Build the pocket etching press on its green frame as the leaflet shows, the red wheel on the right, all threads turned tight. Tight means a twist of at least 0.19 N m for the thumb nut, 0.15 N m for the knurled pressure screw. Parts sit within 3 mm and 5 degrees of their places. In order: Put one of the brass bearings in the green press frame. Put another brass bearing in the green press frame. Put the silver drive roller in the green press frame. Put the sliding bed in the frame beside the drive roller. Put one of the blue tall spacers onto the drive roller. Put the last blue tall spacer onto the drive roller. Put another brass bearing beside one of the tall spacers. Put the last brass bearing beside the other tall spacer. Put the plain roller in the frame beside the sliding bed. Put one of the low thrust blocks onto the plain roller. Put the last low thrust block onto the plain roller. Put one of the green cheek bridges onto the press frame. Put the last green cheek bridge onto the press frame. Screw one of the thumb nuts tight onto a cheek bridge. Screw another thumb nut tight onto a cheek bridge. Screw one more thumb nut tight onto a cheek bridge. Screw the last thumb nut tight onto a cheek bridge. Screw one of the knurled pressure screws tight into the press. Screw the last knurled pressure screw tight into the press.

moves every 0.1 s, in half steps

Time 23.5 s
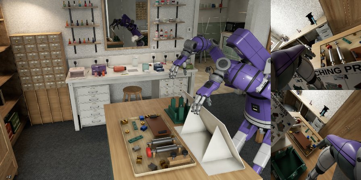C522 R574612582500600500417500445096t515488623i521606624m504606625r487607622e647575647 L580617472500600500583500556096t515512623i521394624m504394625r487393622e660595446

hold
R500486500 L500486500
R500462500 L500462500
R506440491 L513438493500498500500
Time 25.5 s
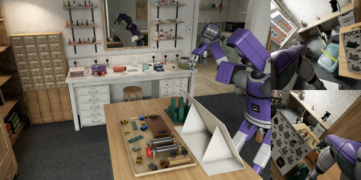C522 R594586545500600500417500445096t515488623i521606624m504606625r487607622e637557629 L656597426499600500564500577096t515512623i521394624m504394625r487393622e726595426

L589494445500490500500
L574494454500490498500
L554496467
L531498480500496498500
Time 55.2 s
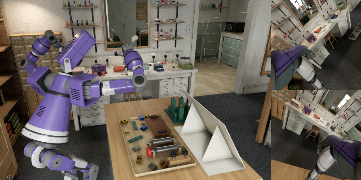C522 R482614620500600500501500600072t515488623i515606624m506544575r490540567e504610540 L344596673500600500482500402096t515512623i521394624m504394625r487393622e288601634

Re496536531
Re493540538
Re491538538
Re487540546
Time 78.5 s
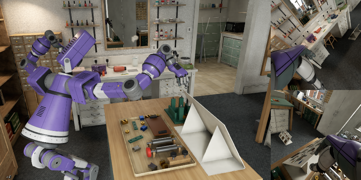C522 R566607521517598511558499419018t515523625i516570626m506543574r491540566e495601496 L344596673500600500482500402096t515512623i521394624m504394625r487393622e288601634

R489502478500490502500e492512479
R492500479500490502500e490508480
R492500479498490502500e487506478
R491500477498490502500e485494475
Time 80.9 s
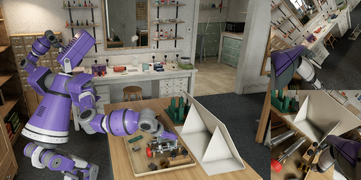C522 R533658440500600501593499536018t515523625i516570626m506543574r491540566e445624456 L344596673500600500482500402096t515512623i521394624m504394625r487393622e288601634

R489554474
R499536494
R500518498
hold
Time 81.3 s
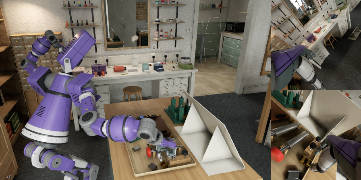C522 R532665438500600500592500539018t515523625i516570626m506543574r491540566e446628456 L344596673500600500482500402096t515512623i521394624m504394625r487393622e288601634

hold
hold
R500488502i500501500
R500476502
R500474500500498500500
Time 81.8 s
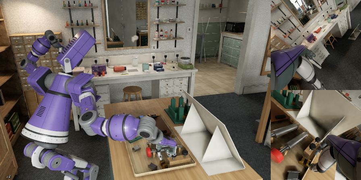C522 R532663438500600500592500539019t515523625i516570626m506543574r491540566e446627456 L344596673500600500482500402096t515512623i521394624m504394625r487393622e288601634

R500478500
R500488500
R500496500
hold
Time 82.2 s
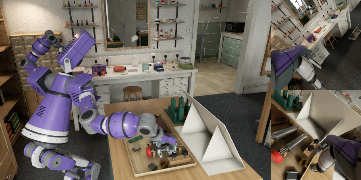C522 R532659438500600500592500540019t515523625i516571626m506543574r491540566e446625456 L344596673500600500482500402096t515512623i521394624m504394625r487393622e288601634

hold
B500500499
B497498491
B491494477
B485490461
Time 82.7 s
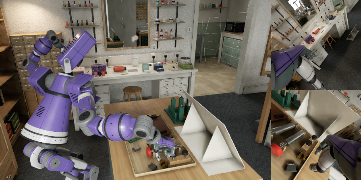C522 R528659429500600500594500535019t515523625i516571626m506543574r491540566e444625452 L350597673500600500478500403096t515512623i521394624m504394625r487393622e291601635

B480487448
B476484437
B474483432
B474483432
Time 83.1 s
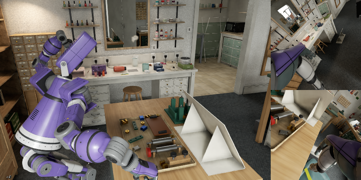C522 R508659394500600500598500520019t515523625i516571626m506543574r491540566e428625429 L372596663500600500462500408096t515512623i521394624m504394625r487393622e310601636

B475484434
B478486442
B483489453
B488492466
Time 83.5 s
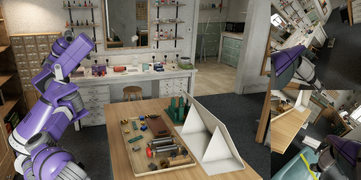C522 R480660360500600500600500502019t515523625i516571626m506543574r491540566e408625410 L395596650500600500446500416096t515512623i521394624m504394625r487393622e329601635

B494495482
hold
hold
hold
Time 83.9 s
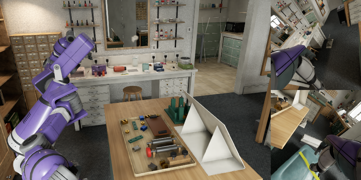C522 R475659356500600500600500499019t515523625i516571626m506543574r491540566e404625407 L399596648500600500444500417096t515512623i521394624m504394625r487393622e332601634

hold
hold
hold
hold
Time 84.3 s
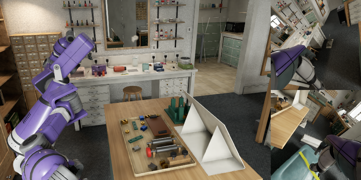C522 R475659356500600500600500499019t515523625i516571626m506543574r491540566e404625407 L398596648500600500444500417096t515512623i521394624m504394625r487393622e332601634

R515500522500486500500t500498500i500502500
R530502545500470500500t500497500
R544504567500456500500
R550504578500448500500
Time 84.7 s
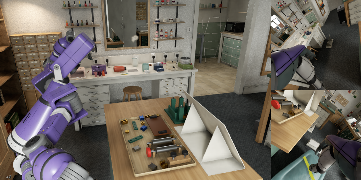C522 R482660366500600500597500524023t515521625i516573626m506543574r491540566e407626407 L398596648500600500444500417096t515512623i521394624m504394625r487393622e332601634

R556502585500442500500
R558504586502440500500
R559504590502440500500
R556504587500442500500
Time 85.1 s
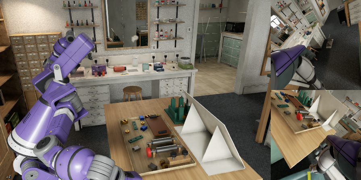C522 R494661385500600500577500563023t515520625i516573626m506543574r491540566e417627407 L399596648500600500444500417096t515512623i521394624m504394625r487393622e332601634

R559504590500440500500
R559506590500440502500
R561506592502440502500
R561506592502440500500
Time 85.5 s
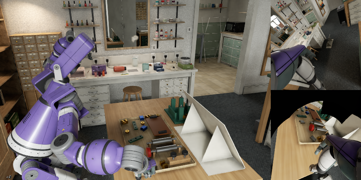C522 R507662405500600500542500591023t515520625i516573626m506543574r491540566e432626408 L398596648500600500444500417096t515512623i521394624m504394625r487393622e332601634

R559506590500438500500
R557506589500440500500
R559506588500440500500
R559508588500440500500
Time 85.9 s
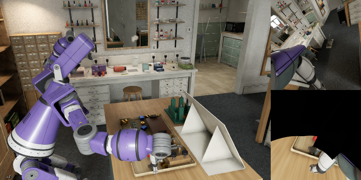C522 R520663424500600500497500600023t515520625i516573626m506543574r491540566e452620414 L398596648500600500444500417096t515512623i521394624m504394625r487393622e332601634

R556508585500442500500
R551506580502448500500
R542504565502458500500
R530504545500470498500
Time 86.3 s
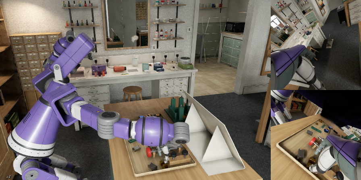C522 R530665440499600500462499593023t515520625i516573626m506543574r491540566e471613428 L399596648500600500444500417096t515512623i521394624m504394625r487393622e332601634

R515502522500486498500
hold
R500500500500500500500
hold
R500502500
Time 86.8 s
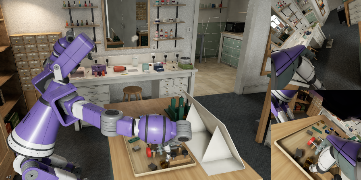C522 R531665441500600500459500591023t515520625i516573626m506543574r491540566e474613432 L398596648500600500444500417096t515512623i521394624m504394625r487393622e332601634

R500516500
R500530500
R502536500498498500500
R502536500
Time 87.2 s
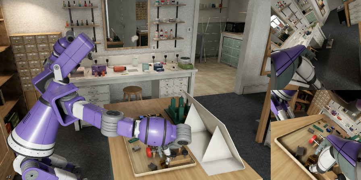C522 R531670441500600500458500591023t515520625i516573626m506543574r491540566e475614432 L398596648500600500444500417096t515512623i521394624m504394625r487393622e332601634

R500534500
R500528498
R500516498
hold
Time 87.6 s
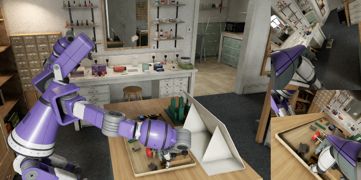C522 R531675441500600499458500591023t515520624i516573626m506543574r491540566e476615433 L398596648500600500444500417096t515512623i521394624m504394625r487393622e332601634

hold
hold
Rt500506500i500493500
hold
Ri500493499
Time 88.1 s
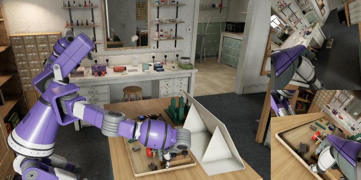C522 R531675441500600499458501591020t515521625i516568626m506543574r491540566e476615433 L398596648500600500444500417096t515512623i521394624m504394625r487393622e332601634

Rt500506499i500499499
Rt500507499
hold
Rt500506500i499500500
Rt500506500
Rt500506500
